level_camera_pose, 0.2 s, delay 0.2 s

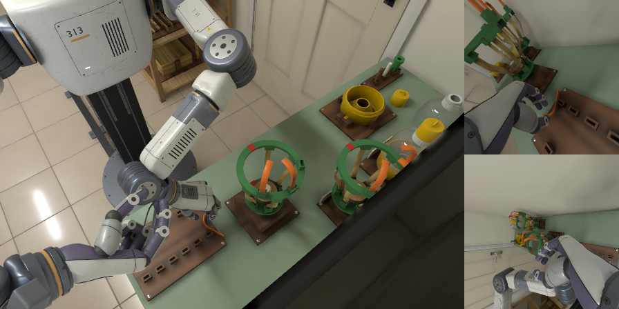R -119 431 190, 33 6 94, 67 68 -28, 17, tips 15 31 124, 24 63 125, 6 63 125, -10 40 66, -21 40 59. L -75 764 299, 4 100 2, -99 4 -15, 17, tips 15 -31 124, 24 -63 125, 6 -63 125, -10 -40 66, -21 -39 60. Base. Camera 812, 0 85 53, 100 0 0
R470608297533506594567568472017t500500500i500500500m500500500r500500500l500500500 L481691325504600502401504485017t500500500i500500500m500500500r500500500l500500500 B500500500

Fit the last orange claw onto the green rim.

Rr500499500 L481692325504600501401504485017t500499500i499500500l501500500
